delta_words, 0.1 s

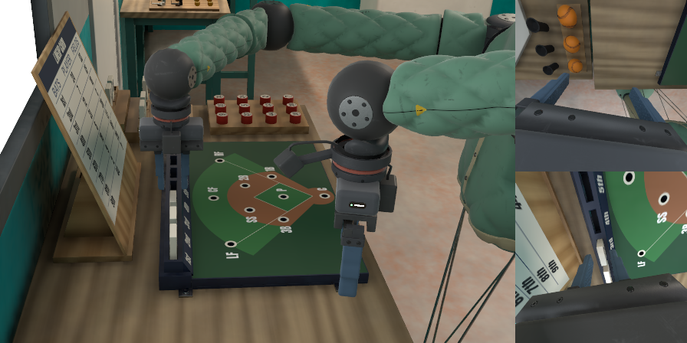R -134 597 1119, 0 100 0, 99 0 11, 31. L 131 477 710, 0 100 0, 13 0 99, 110. Base. Camera 1538, 2 45 89, 100 -4 0

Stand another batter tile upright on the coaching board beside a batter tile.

R left 3 up 18 away 36 tipaway 0 L right 0 B500500500
